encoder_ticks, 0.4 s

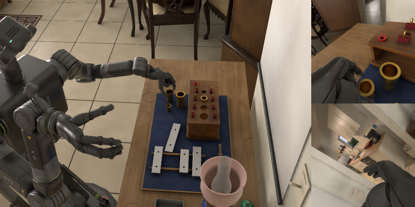R joints 75 6 -10 114 8 -97 106, 541 -138 630, 74 67 2, 67 -74 -7, 96, tips 15 -12 123, 21 106 124, 4 106 125, -13 107 122, -28 104 102. L joints -26 38 41 117 24 -74 72, 310 587 79, 37 -10 -92, -24 -97 0, 33, tips 15 -13 124, 15 -80 125, 6 -44 75, -10 -40 66, -22 -39 59. Torso joints 302. Base. Camera 932 -575 1233, -38 62 -68, 87 48 -5
2898,2115,1930,3344,2137,949,3259,96,15,-12,123,21,106,124,4,106,125,-13,107,122,-28,104,102,1757,2475,2513,3375,2316,1204,2862,33,15,-13,124,15,-80,125,6,-44,75,-10,-40,66,-22,-39,59,302,0,0,2048

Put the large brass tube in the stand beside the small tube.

2897,2115,1931,3344,2137,949,3259,96,15,-12,123,21,106,124,4,106,125,-13,107,122,-28,104,102,1757,2475,2513,3376,2316,1204,2862,25,15,-20,124,15,-73,125,6,-44,75,-10,-40,65,-21,-39,58,302,0,0,2048
